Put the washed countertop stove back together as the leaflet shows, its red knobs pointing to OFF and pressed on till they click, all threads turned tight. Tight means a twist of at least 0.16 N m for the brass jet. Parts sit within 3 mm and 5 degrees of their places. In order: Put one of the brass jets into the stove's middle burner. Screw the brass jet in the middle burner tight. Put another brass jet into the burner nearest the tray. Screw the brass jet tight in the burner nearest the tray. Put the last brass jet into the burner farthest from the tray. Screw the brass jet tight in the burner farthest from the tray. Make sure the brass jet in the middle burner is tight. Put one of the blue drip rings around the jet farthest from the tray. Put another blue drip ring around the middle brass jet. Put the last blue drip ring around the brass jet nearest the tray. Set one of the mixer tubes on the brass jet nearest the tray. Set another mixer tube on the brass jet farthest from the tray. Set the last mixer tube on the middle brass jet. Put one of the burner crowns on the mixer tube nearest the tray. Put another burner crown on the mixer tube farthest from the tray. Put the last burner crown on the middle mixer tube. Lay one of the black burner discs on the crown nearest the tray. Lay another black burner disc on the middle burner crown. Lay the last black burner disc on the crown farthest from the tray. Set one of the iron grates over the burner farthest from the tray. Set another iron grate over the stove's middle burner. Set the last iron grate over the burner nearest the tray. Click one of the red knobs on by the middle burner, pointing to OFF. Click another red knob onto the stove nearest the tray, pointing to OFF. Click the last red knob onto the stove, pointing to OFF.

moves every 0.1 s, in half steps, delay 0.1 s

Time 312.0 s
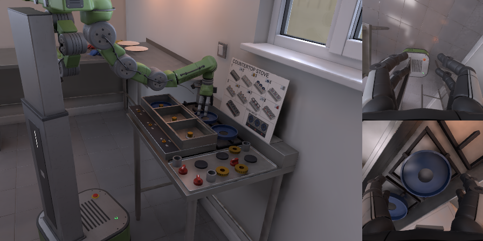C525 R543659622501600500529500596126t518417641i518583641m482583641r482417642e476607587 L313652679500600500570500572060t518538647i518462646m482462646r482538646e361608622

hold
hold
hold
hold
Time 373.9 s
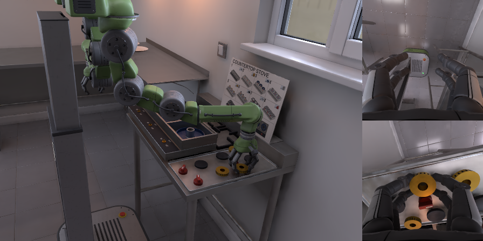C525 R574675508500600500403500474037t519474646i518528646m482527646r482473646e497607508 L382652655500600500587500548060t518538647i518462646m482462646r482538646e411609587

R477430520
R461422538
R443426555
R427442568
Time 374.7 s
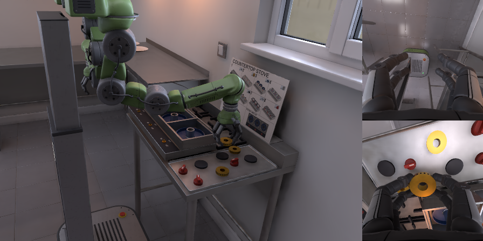C525 R553652529501600500403501474037t519474646i518528646m482527646r482473646e477605514 L382652655500600500587500548060t518538647i518462646m482462646r482538646e411609587

R418486579
R416490580
R418492579
R418496576
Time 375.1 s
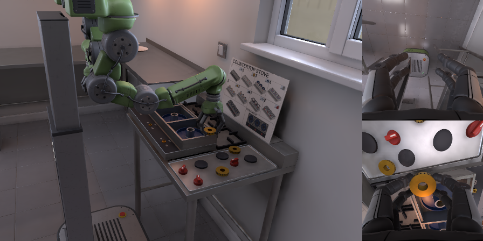C525 R537650545501600500403501474037t519474646i518528646m482527646r482473646e467606515 L382652655500600500587500548060t518538647i518462646m482462646r482538646e411609587

R423498573
R436506559
R451512545
R471520524e489508498
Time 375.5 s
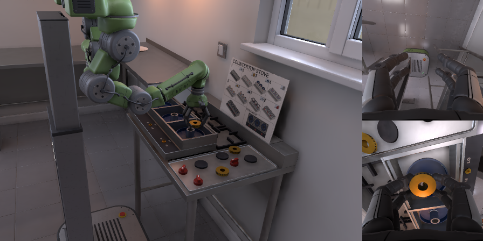C525 R523650559501600500403501474037t519474646i518528646m482527646r482473646e461609516 L382652656500600500587500548060t518538647i518462646m482462646r482538646e411609587

R489520509t499516495i501475492m501476492r501525491e493508497
R497514499e498506497
Re499504498
hold
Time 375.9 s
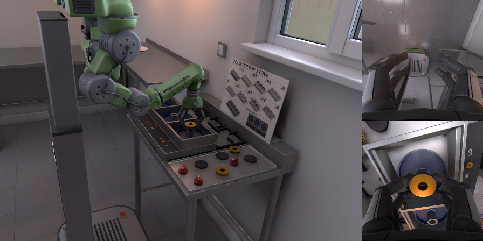C525 R520654561500600500403500474037t519474646i518528646m482527646r482473646e461610516 L382652656500600500588500548060t518538647i518462646m482462646r482538646e411609587

hold
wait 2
R499500498i501475492m501476492r501525491
Ri501475492m501476492r501525491
Ri501475492m501476492r501525491
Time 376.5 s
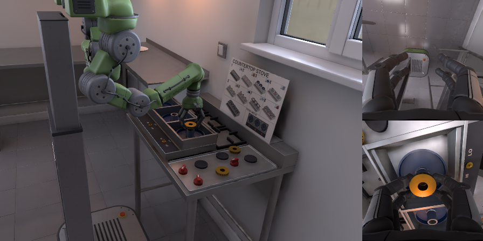C525 R520654561500600500403500474037t519474646i518528646m482527646r482473646e461610516 L382652656500600500587500548060t518538647i518462646m482462646r482538646e411609587

Ri501475492m501476492r501525491
Ri501475492m501476492r501525491
R499498498i501475492m501476492r501525491
Ri501475492m501476492r501525491
R501500497i501475492m501476492r501525491
R501504497i501475492m501476492r501525491
R499508498i501475492m501476492r501525491
R500508500i501475492m501476492r501525491
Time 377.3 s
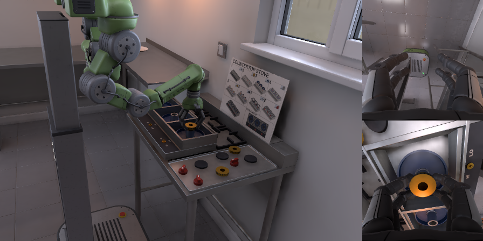C525 R521655561500600500403500475037t519474646i518528646m482527646r482473646e461610516 L382652656500600500587500548060t518538647i518462646m482462646r482538646e411609587

R499510498i501475492m501476492r501525491
R499510498i502475492m502476492r502525491
R497510499i502475492m502476492r502525491
R499506498i502475492m502476491r502525491
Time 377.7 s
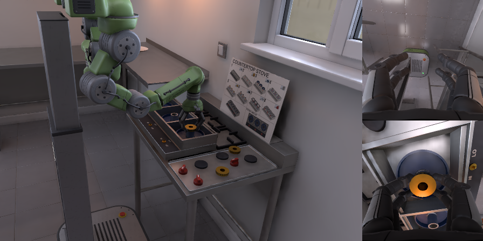C525 R521658561500600500403500474037t519474646i518528646m482527646r482473646e460612516 L382652656500600500587500548060t518538647i518462646m482462646r482538646e411609587

R499502498i502475492m502476491r502525491
Ri502475492m502476492r502525491
Ri502475492m502476492r502525491
Ri502475492m502476492r502525491
R499498498i502475492m502476492r502525491
Ri502475492m502476492r502525491
Ri502475492m502476492r502525491
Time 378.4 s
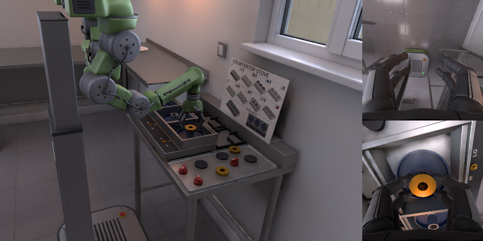C525 R521658561500600500403500474038t519474646i518528646m482527646r482473646e460612516 L382652656500600500587500548060t518538647i518462646m482462646r482538646e411609587

Ri502475492m502476492r502525491
Ri502475492m502476492r502525491
Ri502475492m502476492r502525491
Ri502475492m502476492r502525491
Ri502475492m502476492r502525491
R499500498t499512497i501482496m501483495r501518495
Rt500503499i500495499m500495499r500505499
R499502498t500499500i500501500m500501500r500499500
Rt500499500i500501500m500501500r500499500
Rt500498500i500502500m500502500r500499500
Rt500498500i500502500m500502500r500498500
Rt500494500i500506500m500506500r500494500
Rt500494500m500507500r500493500
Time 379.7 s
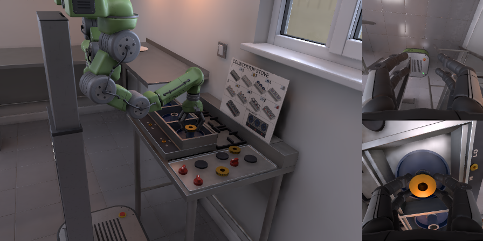C525 R521658561500600500403500474044t519471646i518531646m482530646r482470646e460612516 L382652656500600500587500548060t518538647i518462646m482462646r482538646e411609587

Ri500504500m500504500r500495500
Rt499498500i500501500r500498500
hold
hold
R499496498t500498500i500502500m500502500r500499500
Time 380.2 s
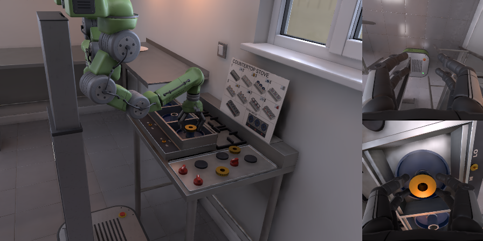C525 R521658561500600500403500474053t518465646i518535646m482535646r482465646e460612516 L382652656500600500587500548060t518538647i518462646m482462646r482538646e411609587

R499486498
R504472495
R517462482
R534458465
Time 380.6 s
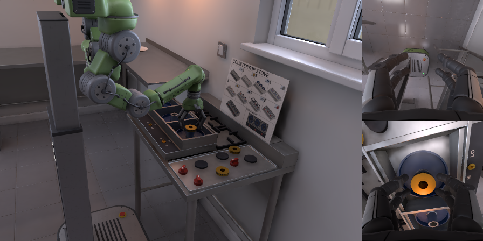C525 R523652558500600500403500474057t518464646i518537646m482537646r482464646e461610516 L382652656500600500587500548060t518538647i518462646m482462646r482538646e411609587

R553466443500502500500
R568478426
R571490412500502500500
R568498404499502498500
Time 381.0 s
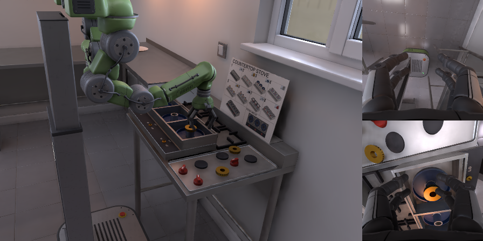C525 R535649545500600501403500475057t518464646i518537646m482537646r482464646e467605515 L382652656500600500587500548060t518538647i518462646m482462646r482538646e411609588

R560502400499504498500
R554506397
R547510394499502498500
R540518394499502498500
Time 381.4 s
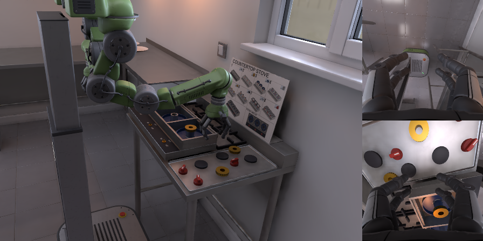C525 R547650524500600501403500477057t518464646i518537646m482537646r482464646e473605511 L382652655500600500587500548060t518538647i518462646m482462646r482538646e411609588

R533528394497504499500
R524538400
R516548422499502498500
R507554450
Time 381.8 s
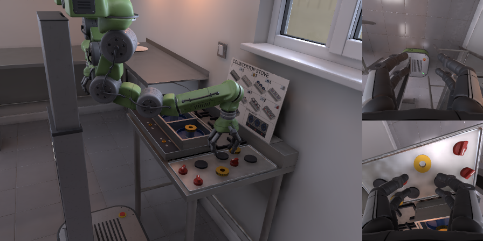C525 R552657504499600501402499479057t518464646i518537646m482537646r482464646e477607507 L382652655500600500587500548060t518538647i518462646m482462646r482538646e411609588

R503546476
R500530493
R497512499
hold
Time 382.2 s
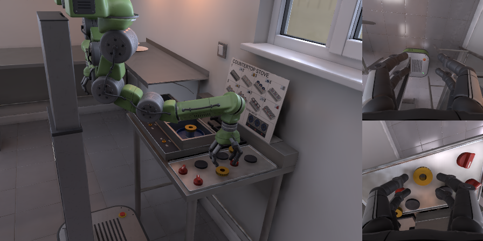C525 R553665501500600501402500479057t518464646i518537646m482537646r482464646e477610506 L382652655500600500587500548060t518538647i518462646m482462646r482538646e411609587

R498500501
hold
hold
R498506501
R498514501
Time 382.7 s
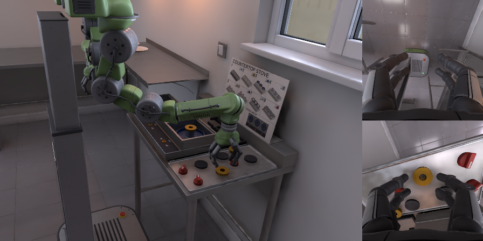C525 R553665502500600501402500479057t518464646i518537646m482537646r482464646e476610506 L382652655500600500587500548060t518538647i518462646m482462646r482538646e411609587

R498528501
R498538501
R498542501
R497536499
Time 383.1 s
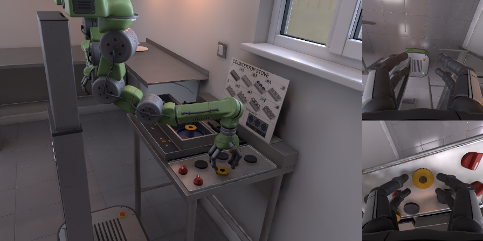C525 R553671502500600501402500480057t518464646i518537646m482537646r482464646e476613506 L382652655500600500587500548060t518538647i518462646m482462646r482538646e411609587

R497524499499500498500
R499514498
hold
hold
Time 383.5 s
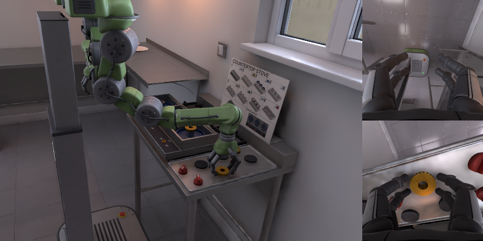C525 R553676502500600500402500479057t518464646i518537646m482537646r482464646e476615506 L382652655500600500587500548060t518538647i518462646m482462646r482538646e411609587

Rr500501500
Rt500506500i500494500m500494500r500506500
Rt500511500i500488500m500489500r500512500
Rt500512500i500488500m500488500r500512500
Rt500511500i500488500m500489500r500511500
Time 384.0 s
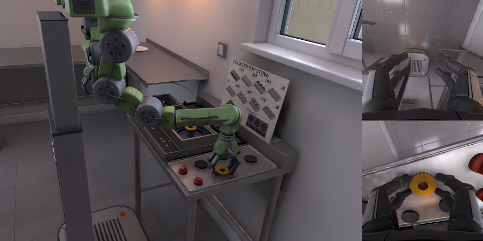C525 R553676502500600500402500479043t518471646i518530647m482531646r482471647e476615506 L382652655500600500587500548060t518538647i518462646m482462646r482538646e411609587

Rt500502499i500495499m500495499r500504499
Rt500509497i500485496m500486496r500513496
Rt500515494i500476491m500476492r500522491
Rt500517494m500476492r500523491
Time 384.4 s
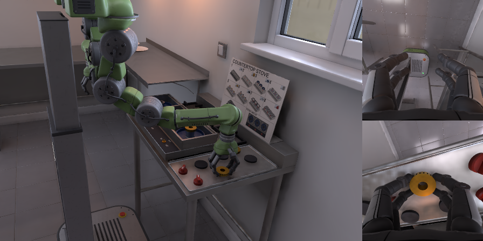C525 R553676502500600500402500479038t519473646i518527646m482528646r482474646e476615506 L382652655500600500587500548060t518538647i518462646m482462646r482538646e411609587

Rt500513496i500481494m500481494r500519494
Rt500510498i500485496m500485496r500514496
hold
Rt499510497
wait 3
R497498502
Rt500511497i500483495m500484495r500516495
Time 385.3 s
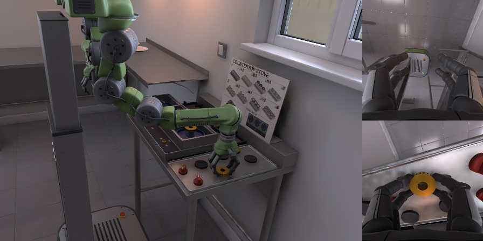C525 R553676502500600500402500479039t519473646i518528646m482528646r482474646e476615506 L382652655500600500587500548060t518538647i518462646m482462646r482538646e411609587

Rt500513496i500481494m500481494r500518494
Rt500515495i500479493m500479493r500521493
Rt500513496i500481494m500481494r500518494
R499494498t499510497i500485496m500485496r500514496
R499484498t499512497i500482495m500483495r500517495
R497468502t499514496i500480494m500480494r500520494
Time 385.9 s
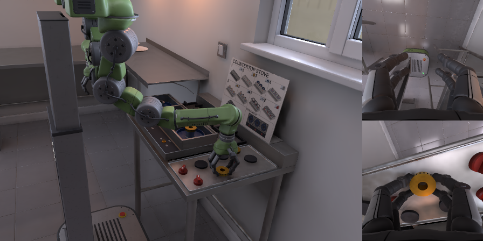C525 R553676502500600500402500479039t519473646i518527646m482528646r482474646e476615506 L382652655500600500587500548060t518538647i518462646m482462646r482538646e411609587

R493444514t500516495i500477492m500478492r500522492
R489424531
R479420555
R470428578m500478493e483468518 Le500502500
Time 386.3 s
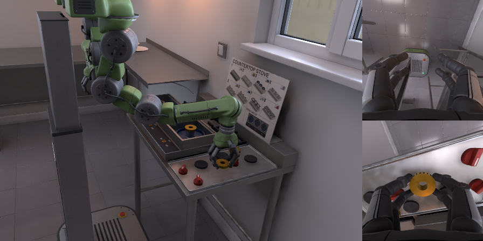C525 R552664506501600500402501479038t519473646i518527646m482527646r482474646e474610508 L382652655500600500587500548060t518538647i518462646m482462646r482538646e411609587

R466442593
R463454599
R460466602
R458472603
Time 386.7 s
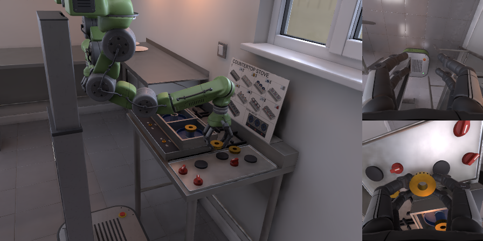C525 R545653525501600499402501479038t519473646i518527646m482527646r482474646e470607512 L382652655500600500588500548060t518538647i518462646m482462646r482538646e411610588

R456476604
R455480605
R455484605
R452486604
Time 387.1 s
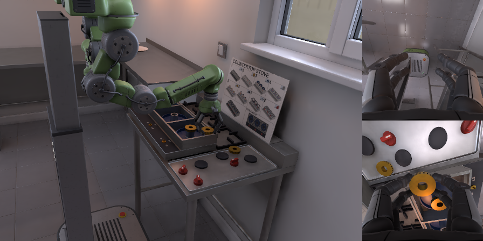C525 R535649549501600499402501479038t519473646i518527646m482527646r482474646e468606517 L382652655500600500588500548060t518538647i518462646m482462646r482538646e411610588

R451488603
R451490603
R449492604
R448494602
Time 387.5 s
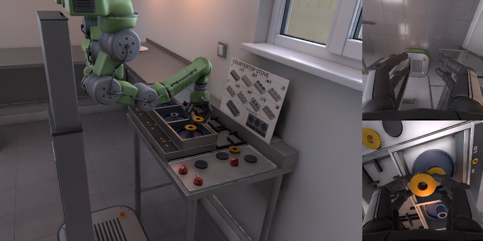C525 R526647568501600499402500479038t519473646i518527646m482527646r482474646e468606523 L382652656500600500587500548060t518538647i518462646m482462646r482538646e411610588

R447494600
R446496599
R444498600
R441498599
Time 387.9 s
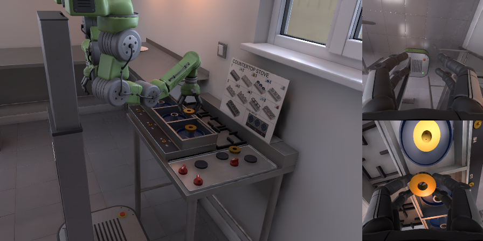C525 R514647592500600499402500479038t519473646i518527646m482527646r482474646e469606534 L382652656500600500587500548060t518538647i518462646m482462646r482538646e411610587

R440498598
R440498598t499516495i501478492m501479493r501522492
R441498595503500501500
R441500595i501478493m501479493r501522493
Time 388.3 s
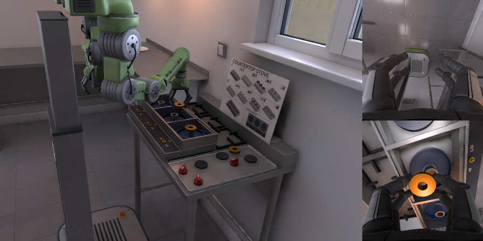C525 R504647610500600499402500479038t519473646i518527646m482527646r482474646e469605546 L382652656500600500587500548060t518538647i518462646m482462646r482538646e411610587

R438502594i501478493m501479493r501522493
R437502593i501478493m501479493r501522493
R436504591i501478493m501479494r501522493
R440508586i501478492m501479493r501522492
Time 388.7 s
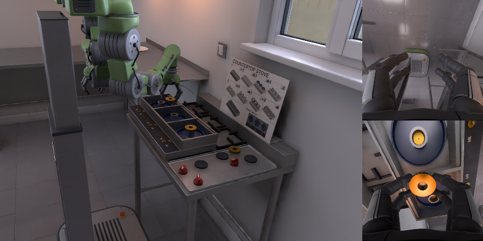C525 R491648630500600499402500480038t519473646i518527646m482527646r482474646e466602561 L382652656500600500587500548060t518538647i518462646m482462646r482538646e411610587

R448514570i501478492m501479493r501522492
R461518553i501478493m501478493r501522493
R477520527i501478493m501478493r501522493
R491518508i501478493m501479493r501522493
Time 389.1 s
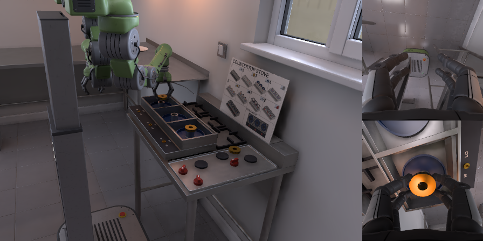C525 R481652644500600499402500479038t519473646i518527646m482527646r482474646e464599570 L381652656500600500587500548060t518538647i518462646m482462646r482538646e411610587

R499510498i501478493m501479493r501522493
R501502497i501478493m501479493r501522493
Ri501478493m501478493r501522493
R501498497501500502500i502478493m502478493r502522493
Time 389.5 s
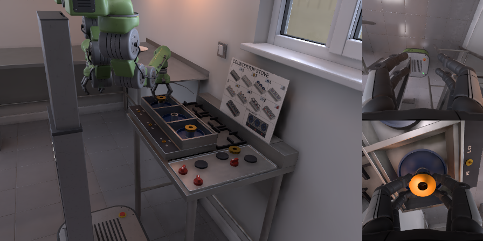C525 R481654644500600500402500480038t519473646i518527646m482527646r482474646e464600569 L382652656500600500587500548060t518538647i518462646m482462646r482538646e411610587

Ri502478493m502479493r502522493
Ri502478493m502479493r502522493
Ri502478493m502479493r502522493
Ri502478493m502478493r502522493
R499496496i502478493m502478493r502522493
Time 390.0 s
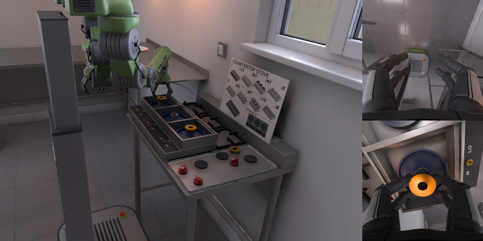C525 R481654644499600500402499480038t519473646i518527646m482527646r482474646e464600569 L382652656500600500587500548060t518538647i518462646m482462646r482538646e411610587

Ri502478493m502479493r502522493
R499498496i502478493m502479493r502522493
Ri502478493m502479493r502522493
Ri502478493m502479493r502522493
Ri502478493m502479493r502522493
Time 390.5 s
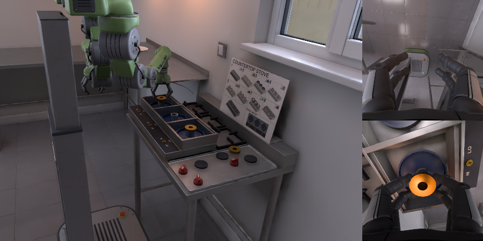C525 R481654644499600500402499480038t519473646i518527646m482527646r482474646e464600569 L382652656500600500587500548060t518538647i518462646m482462646r482538646e411610587

Ri502478493m502479493r502522493
R499498498i502478493m502479493r502522493
R499502498i502478493m502479493r502522493
R499506498i502478493m502479493r502522493
R498510497i502478493m502479493r502522493
R499508496i502478493m502479493r502522493
R499508496i502478492m502479493r502522492
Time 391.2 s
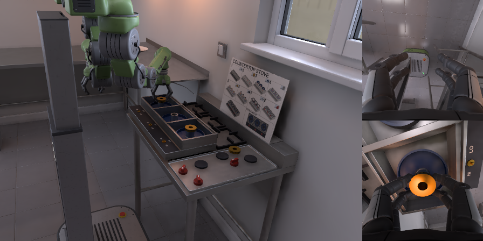C525 R481656644499600500402499480038t519473646i518527646m482527646r482474646e464601569 L382652656500600500587500548060t518538647i518462646m482462646r482538646e411610587

R501508497i502478492m502479493r502522492
R499506498i502478493m502479493r502522493
Ri502478493m502479493r502522493
Ri502478493m502478493r502522493
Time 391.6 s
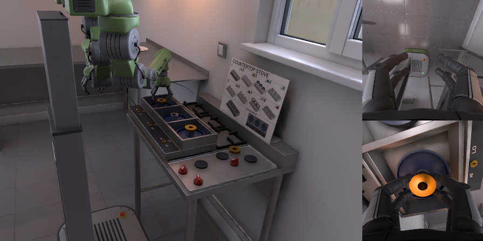C525 R481658644499600500402499480038t519473646i518527646m482527646r482474646e464601569 L382652656500600500587500548060t518538647i518462646m482462646r482538646e411610587

Ri502478493m502478493r502522493
Rt499515495i502479493m502480493r502521493
R498500497t500507498i501490497m501490497r501510497
Rt500499500i500500501m500500501r500500501
Ri500501500m500501500r500499500
Rt500498500i500501500m500501500r500499500
